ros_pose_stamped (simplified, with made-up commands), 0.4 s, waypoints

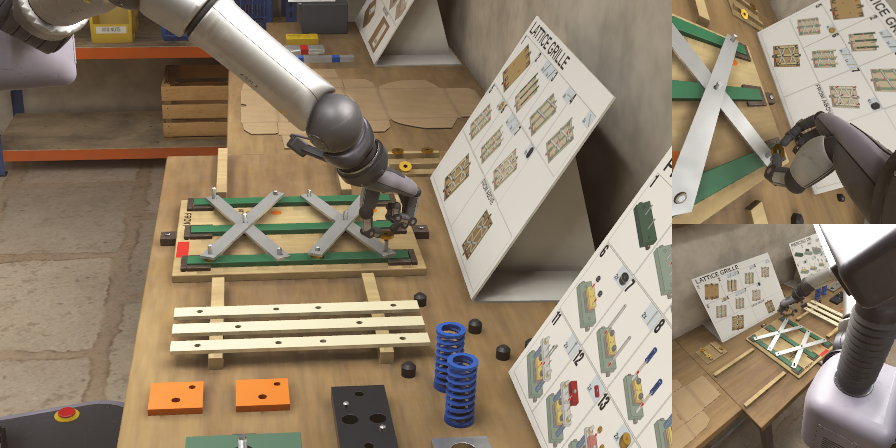R 457 -500 45, 0 0 -100, 96 26 0, 8, tips 15 24 91, 15 51 92, 6 37 55, -9 35 49. Base. Camera -46 -1701 628, 31 86 -40, 94 -33 1
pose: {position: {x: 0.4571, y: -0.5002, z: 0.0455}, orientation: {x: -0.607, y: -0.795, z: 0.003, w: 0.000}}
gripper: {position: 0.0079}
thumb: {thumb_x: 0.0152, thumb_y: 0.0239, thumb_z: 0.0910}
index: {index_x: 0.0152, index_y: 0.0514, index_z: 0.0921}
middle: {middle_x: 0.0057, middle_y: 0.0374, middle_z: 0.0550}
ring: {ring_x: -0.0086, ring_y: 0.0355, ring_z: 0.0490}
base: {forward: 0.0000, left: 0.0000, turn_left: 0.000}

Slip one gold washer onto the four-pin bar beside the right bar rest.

pose: {position: {x: 0.4572, y: -0.5003, z: 0.0269}, orientation: {x: -0.607, y: -0.795, z: -0.001, w: -0.001}}
gripper: {position: 0.0000}
thumb: {thumb_x: 0.0151, thumb_y: 0.0268, thumb_z: 0.0891}
index: {index_x: 0.0159, index_y: 0.0472, index_z: 0.0900}
middle: {middle_x: 0.0057, middle_y: 0.0373, middle_z: 0.0556}
ring: {ring_x: -0.0086, ring_y: 0.0355, ring_z: 0.0496}
base: {forward: -0.0002, left: -0.0001, turn_left: 0.000}
